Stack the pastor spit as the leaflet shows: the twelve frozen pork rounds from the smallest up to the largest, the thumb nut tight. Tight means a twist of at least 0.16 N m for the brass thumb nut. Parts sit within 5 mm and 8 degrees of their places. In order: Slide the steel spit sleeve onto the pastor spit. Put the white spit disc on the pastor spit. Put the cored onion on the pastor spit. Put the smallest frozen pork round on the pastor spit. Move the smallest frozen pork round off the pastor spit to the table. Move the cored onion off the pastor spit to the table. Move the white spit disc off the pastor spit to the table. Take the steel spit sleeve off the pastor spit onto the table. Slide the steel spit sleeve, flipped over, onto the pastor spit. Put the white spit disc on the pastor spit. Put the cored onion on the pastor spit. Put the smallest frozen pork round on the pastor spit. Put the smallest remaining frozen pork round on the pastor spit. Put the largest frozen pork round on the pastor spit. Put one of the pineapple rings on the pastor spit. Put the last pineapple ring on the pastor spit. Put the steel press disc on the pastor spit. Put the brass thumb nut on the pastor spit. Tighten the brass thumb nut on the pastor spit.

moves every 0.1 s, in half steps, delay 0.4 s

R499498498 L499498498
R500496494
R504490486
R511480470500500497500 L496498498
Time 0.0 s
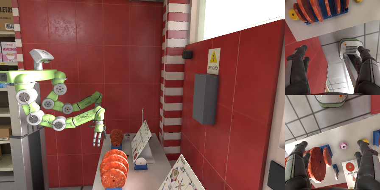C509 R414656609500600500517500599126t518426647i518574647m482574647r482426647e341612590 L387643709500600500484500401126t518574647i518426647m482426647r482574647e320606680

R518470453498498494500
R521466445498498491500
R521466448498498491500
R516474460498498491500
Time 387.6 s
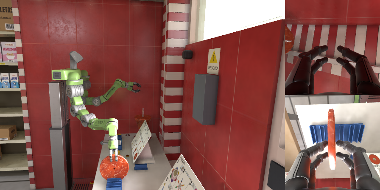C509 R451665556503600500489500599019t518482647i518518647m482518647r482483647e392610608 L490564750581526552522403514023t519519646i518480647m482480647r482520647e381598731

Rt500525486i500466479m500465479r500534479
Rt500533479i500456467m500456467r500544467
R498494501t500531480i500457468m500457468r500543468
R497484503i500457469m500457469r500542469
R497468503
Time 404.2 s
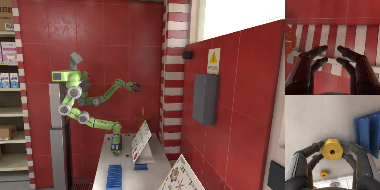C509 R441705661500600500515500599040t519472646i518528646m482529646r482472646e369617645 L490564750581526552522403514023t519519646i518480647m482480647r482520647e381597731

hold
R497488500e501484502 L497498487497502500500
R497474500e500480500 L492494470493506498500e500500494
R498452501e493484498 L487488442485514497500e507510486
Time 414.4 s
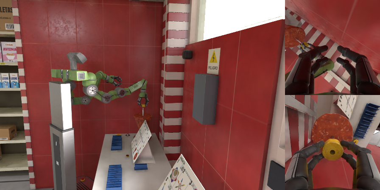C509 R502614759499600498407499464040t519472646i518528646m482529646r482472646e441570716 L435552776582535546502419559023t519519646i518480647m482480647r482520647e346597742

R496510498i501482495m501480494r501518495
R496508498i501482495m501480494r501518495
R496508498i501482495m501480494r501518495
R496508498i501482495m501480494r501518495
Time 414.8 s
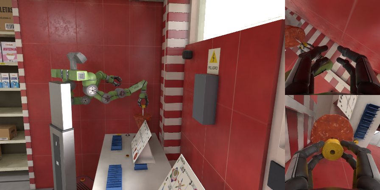C509 R503616758499600498407499464040t519472646i518528646m482529646r482472646e442572716 L435552776582535546502419559023t519519646i518480647m482480647r482520647e346597742

R494506500i501482495m501480494r501518495
R494504500i501482495m501480494r501518495
Ri501482495m501480494r501518495
Ri501482495m501480494r501518495
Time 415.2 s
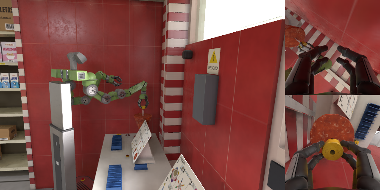C509 R503619758499600498407499464040t519472646i518528646m482528646r482472646e442574715 L435552776582535546502419559023t519519646i518480647m482480647r482520647e346597742

Ri501482495m501480494r501518495
Ri501482495m501480494r501518495
R497498500i501482495m501480494r501518495
R497502500i501482495m501480494r501518495
R494506500i501482495m501480494r501518495
R494514500i501482495m501480494r501518495
R496518498i501482495m501480494r501518495
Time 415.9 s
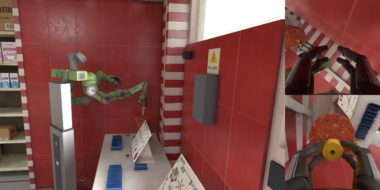C509 R503620758499600498407499464040t519472646i518528646m482528646r482472646e441575715 L435552776582535546502419559023t519519646i518480647m482480647r482520647e346597742

R496526498i501482495m501480494r501518495
R496534498i501482495m501480494r501518495
R496546498i501482495m501480494r501518495
R496554498i501482495m501480494r501518495
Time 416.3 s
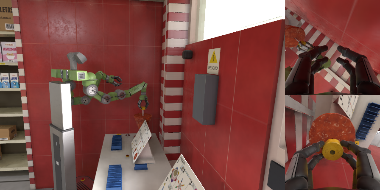C509 R503622758499600498407498464040t519472646i518528646m482528646r482472646e441576715 L435552776582535546502419559023t519519646i518480647m482480647r482520647e346597742

R496548498i501482495m501480494r501518495
R496536498t499510498i501486497m501485496r501514497
R496520498t500503499i500495499m500495499r500505499
R494510500t500499500i500501500m500501500r500499500
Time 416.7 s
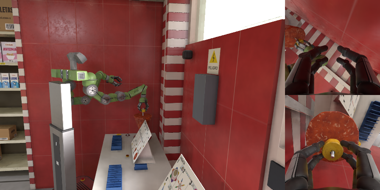C509 R503628758499600498407498464040t519472646i518528646m482528646r482472646e441581715 L435552776582535546502419559023t519519646i518480647m482480647r482520647e346597742

R494502500t500499500i500501500m500501500r500499500
Rt500499500i500502500m500502500r500499500
Rt500498500i500502500m500502500r500498500
Rt500495500i500506500m500505500r500495500
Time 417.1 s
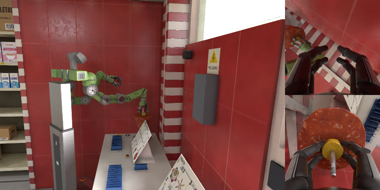C509 R503638758499600498407498464040t518472646i518528646m482529646r482471646e441586715 L436552776582535546502419559023t519519646i518480647m482480647r482520647e346597742

Rt500493500i500507500m500507500r500492500
Rm500505500r500495500
hold
R496496498
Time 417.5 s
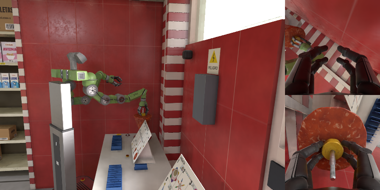C509 R503639758499600498407499464045t519469647i518531646m482531646r482469646e440587715 L435552776582535546502419559023t519519646i518480647m482480647r482520647e346597742

R496486498
R497472500
R496452501
R494432500t500499500i500502500m500502500r500498500
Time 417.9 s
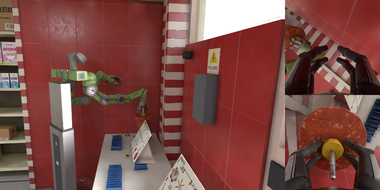C509 R503639758499600498407499464059t519462647i518537646m482537646r482463646e440587715 L435552776582535546502419559023t519519646i518480647m482480647r482520647e346597742

R496412501
R496400501t500499500
R493392501e507426508
R484398506500500500500
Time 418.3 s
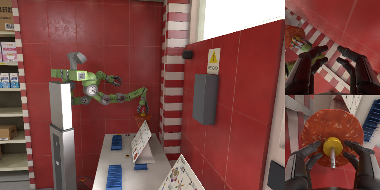C509 R503633758499600498407499464059t519462647i518538646m482537646r482463646e441584715 L436552776582535546502419559023t519519646i518480647m482480647r482520647e346597742

R460438521
R435486535
R425522538
R425540533
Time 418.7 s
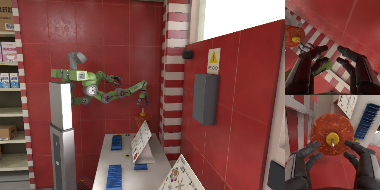C509 R502613758500600498407499464062t519461647i518539646m482539646r482461646e442570716 L435552776582535546502419559023t519519646i518480647m482480647r482520647e346597742

R429554524501500502500
R432556519
R434560515
R434562512
